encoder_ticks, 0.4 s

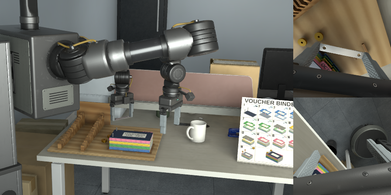R joints 113 49 -120 125 -71 5 56, 432 -330 994, 0 0 -100, -96 -29 0, 110. L joints 85 11 -107 56 -72 5 39, 630 172 862, 0 0 -100, 99 -13 0, 99. Torso joints 775. Base. Camera -626 -1259 1489, 68 68 -27, 71 -70 3
3334,2604,679,3468,1238,2108,2684,110,3010,2173,834,2686,1229,2108,2495,99,775,0,0,2048

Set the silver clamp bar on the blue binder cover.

3334,2604,679,3468,1239,2107,2684,110,3048,2172,813,2970,1240,2061,3109,88,775,0,0,2048
